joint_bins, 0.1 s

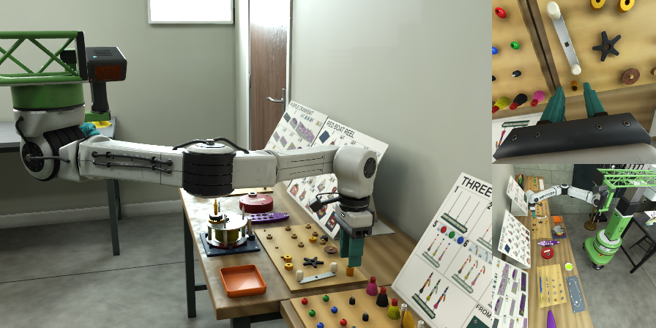R joints 48 90 -96 70 92 -84 29, 945 -227 57, 0 0 -100, 13 99 0, 37. Torso joints 318. Base. Camera 373 -1070 564, 34 90 -27, 94 -35 -1

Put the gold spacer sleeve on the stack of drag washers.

128 128 128 127 128 128 127 99 128 128 128 128
